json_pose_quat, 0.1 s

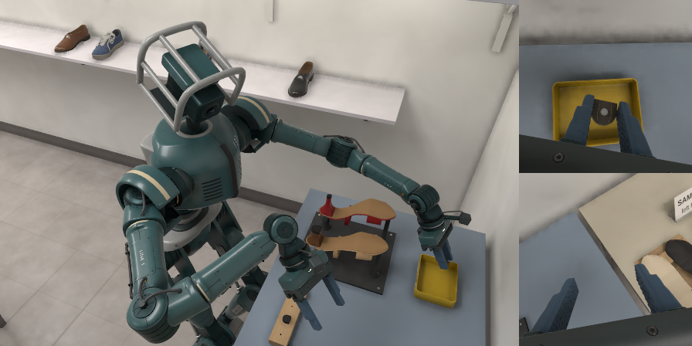R 548 -205 259, 66 -13 -74, -19 -98 0, 70. L 727 219 107, 51 -4 -86, -9 -100 0, 29. Base. Camera 707 -693 1046, -43 64 -63, 84 55 -1
{"right": {"position": [0.548, -0.205, 0.259], "rotation": [0.034, 0.930, -0.091, 0.356], "gripper": 0.070}, "left": {"position": [0.727, 0.219, 0.107], "rotation": [0.010, 0.963, -0.045, 0.266], "gripper": 0.029}, "base": [0.000, 0.000, 0.000]}

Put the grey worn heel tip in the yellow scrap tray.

{"right": {"rotation": [0.033, 0.929, -0.091, 0.356]}, "left": {"position": [0.727, 0.219, 0.059], "gripper": 0.001}}
